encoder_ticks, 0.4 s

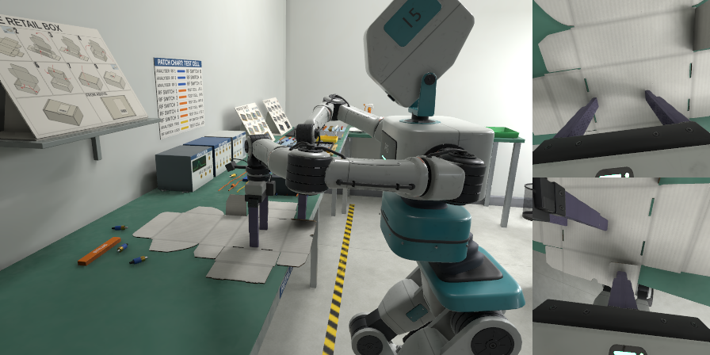R joints 113 44 -110 123 -75 61 -101, 373 -87 32, 3 30 -95, -9 -95 -31, 0. L joints 94 14 -92 81 -86 89 -119, 492 28 15, 1 0 -100, -9 -100 0, 110. Torso joints 226. Base. Camera 351 1032 461, 11 -96 -26, -99 -12 -1
3329,2553,796,3449,1194,2739,899,0,3123,2205,998,2965,1073,3065,698,110,226,0,0,2048

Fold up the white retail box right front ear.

3326,2559,801,3449,1194,2743,896,0,3114,2210,996,2968,1069,3054,696,110,226,0,0,2048
